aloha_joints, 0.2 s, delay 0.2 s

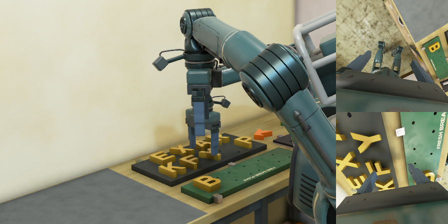R joints -11 119 6 104 118 -77 146, 391 -436 71, 2 1 -100, -75 66 0, 87. L joints 148 14 -106 83 -35 98 -115, 352 22 294, 0 0 -100, 0 -100 0, 110. Torso joints 247. Base. Camera 261 1058 604, 15 -95 -26, -99 -14 -5
[2.588, 0.239, -1.859, 1.444, -0.603, 1.718, -2.013, 1.00, -0.186, 2.082, 0.103, 1.807, 2.053, -1.345, 2.552, 0.79, 0.247, 0.000, 0.000, 0.000]

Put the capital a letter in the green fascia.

[2.588, 0.238, -1.859, 1.444, -0.603, 1.719, -2.013, 1.00, -0.256, 2.020, 0.096, 1.494, 2.029, -1.415, 2.255, 0.79, 0.247, 0.000, 0.000, 0.000]
